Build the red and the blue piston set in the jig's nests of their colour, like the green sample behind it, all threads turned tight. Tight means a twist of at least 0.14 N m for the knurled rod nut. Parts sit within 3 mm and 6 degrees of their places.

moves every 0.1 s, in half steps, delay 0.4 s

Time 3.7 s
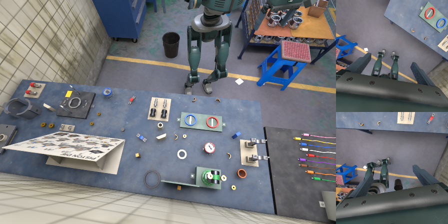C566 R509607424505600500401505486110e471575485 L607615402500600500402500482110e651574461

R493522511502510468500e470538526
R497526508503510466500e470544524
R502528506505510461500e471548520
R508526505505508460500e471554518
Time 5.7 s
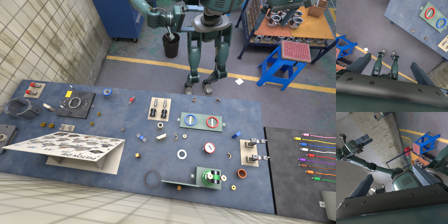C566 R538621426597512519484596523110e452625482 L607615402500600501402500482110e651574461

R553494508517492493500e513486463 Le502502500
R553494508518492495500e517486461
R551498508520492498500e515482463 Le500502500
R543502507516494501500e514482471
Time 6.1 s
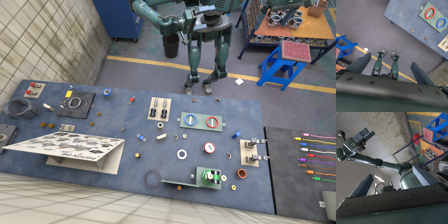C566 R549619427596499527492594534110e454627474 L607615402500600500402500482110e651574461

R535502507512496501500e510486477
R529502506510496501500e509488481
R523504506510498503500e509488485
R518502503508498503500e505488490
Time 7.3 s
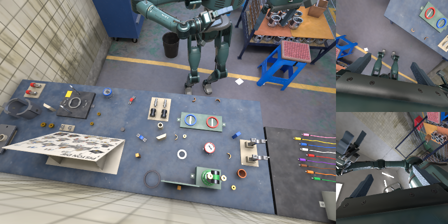C566 R567619430594491534489584553110e460620460 L607615402500600501402500482110e651575461

R503496488508506501500 L494502498500496506500
R506490471520512500500 L486504497501490512500
R510482445540522501500 L472506496500480522500
R510476421558532502500 L455504493503472534500
R506476397574538500500 L441500490506460546500
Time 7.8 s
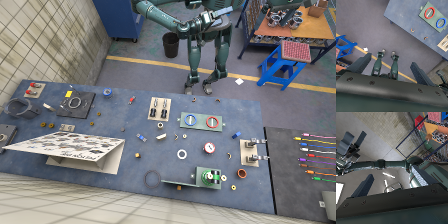C566 R567619429594490532490582556097e459620460 L607615402498600501402498481100e652575461

R499480384586542495500e502492498 L433492487510450555500e534512497
R489492383592544491500e502492500 L431482485519440563500e538512499
R479502385593542487500e500494500 L432470481525436566500
R469514390593540485500e500496500 L442460474531434566500
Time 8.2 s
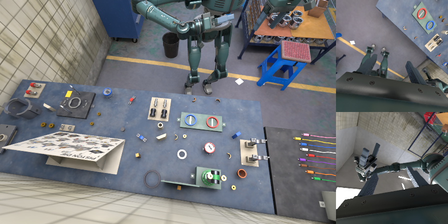C566 R569615417598484512501561579080e460620460 L600616401480598500408481466080e654576460

R464524396593540481500e500494500 L453452465535434565500
R459534407592540477500 L469448460541434565500
R454544417590540475500 L483448457545436563500
R450552430590542473500 L498450450547438563500
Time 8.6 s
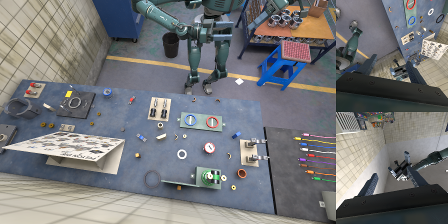C566 R566614392594483471529498596080e460618459 L586612397440580495447456428080e661579460

R447560440590542471500 L510452445549438560500
R446568454588542469500 L524458442553440560500
R445570466586544469500 L536464441555442560500
R446576480584548469500 L547474438555444562500
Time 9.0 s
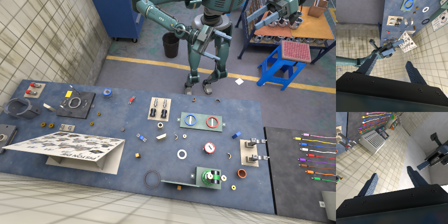C566 R557621373580499439546436562080e461618459 L580601389415549480506472404080e669583460

R447578492584550469500 L557482437555444562500
R450578508584552469500 L570496440557446560500
R454578522582552472500 L576504444557446560500
R457576537580554474500 L584516447557446560500
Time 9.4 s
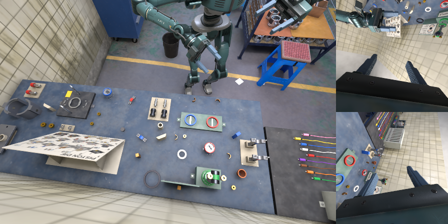C566 R546636364561527426536407495080e460621458 L585592377413523456549522415080e675585462

R458572549581556478500 L589530453557446560500
R461566563583558482500 L593544461557446560500
R467556573579558484500 L596556471555444560500
R474542574571554488500 L597566481555444560500
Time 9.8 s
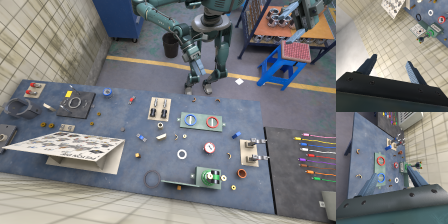C566 R536652367544560433502425434080e461621458 L600592364429512431553573457080e680585465

R477530568560544493500 L596576491557442558500e489472519
R484518549542530499500 L595584505557440558500e495480516
R490510531526518500500 L592596517554440556500e519506511
R497504514512508501500 L587604531554438556500e548542504
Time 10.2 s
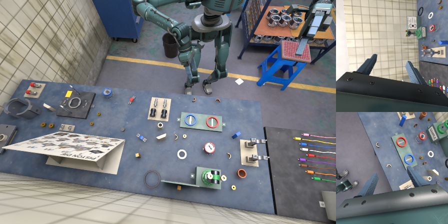C566 R529665380532586461461474411080e461621457 L620602356454518413520597510080e681582469

R500502504 L580612546558438554500e566572499
L571612565558436550500e564578501
R500500500500500500500 L566610577558434546500e545554507
L555604592557432542500e527526512
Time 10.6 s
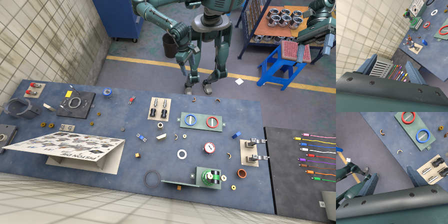C566 R526669390529594480444500417080e461620457 L640620358481541411468583545080e682579472

L544598603557432538500e517512513
Re500492502 L537592614559432534500e515508513
L527582620558436528500e517512513
L517566619556442522500e521524510
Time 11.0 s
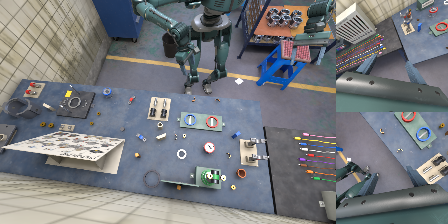C566 R526669390528594481443500417080e462621456 L654644372498572430422542545080e694593473

L511552612552448518500
L505536594543458513500
L502522572533468508500
L500512550522478502500
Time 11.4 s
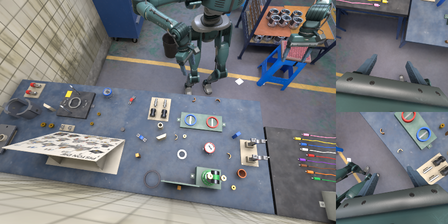C566 R526669390528594481443500418080e462619457 L661662396504594467401508513080e698596476

L500508530514486501500
hold
L500500502
hold
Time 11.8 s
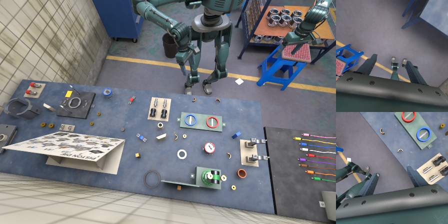C566 R526669390528594481444500417080e462619457 L662669414500600495401500486080e702600478

hold
E503503
E518520
E539545
E556565
E555564
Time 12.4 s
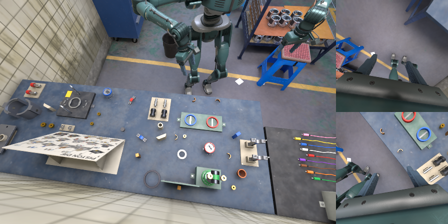C566 R526669390528594481444500417080e462619457 L662669417500600500402500482080e702600479

L500500500502500500500 E538543
hold
hold
hold
